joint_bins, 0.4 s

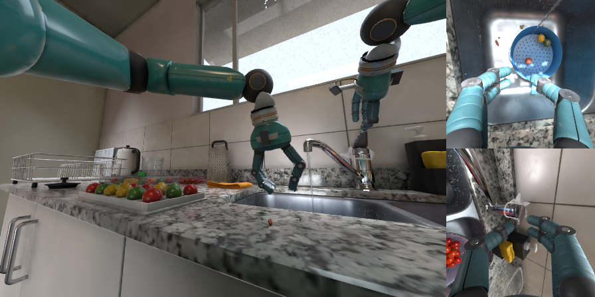R joints 137 59 -81 90 62 -73 68, 718 -111 372, 82 0 -57, 57 -1 82, 21, tips 0 -20 145, 12 19 147, -12 19 147. L joints 141 66 -98 109 -81 67 -21, 544 97 197, 29 -13 -95, -7 -99 11, 31, tips 0 25 146, 12 -23 147, -12 -24 147. Torso joints 350. Base. Head 29 -9. Camera 165 41 227, 86 48 15, 49 -87 0

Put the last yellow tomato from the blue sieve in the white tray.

128 128 128 128 128 128 128 44 128 128 128 128 128 128 128 128 128 106 79 123 77 116 111 126 63 128 128 128 128 128 128 128 128 128 128 128 128 128 128 128
